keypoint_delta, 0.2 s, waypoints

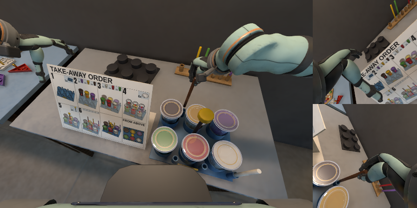R 133 323 312, 0 100 0, -26 -1 97, 6, tips 13 29 105, 20 47 105, 5 49 106. L -294 258 308, 1 100 0, -24 0 -97, 81, tips 13 24 95, 18 -102 96, 3 -103 97. Base. Head 0 52. Camera 583, 0 83 55, 100 0 0

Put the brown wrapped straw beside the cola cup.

R501520500499501505502501496t500502500i500499500m500499500 Lt500500500i500500500m500500500 B500500500
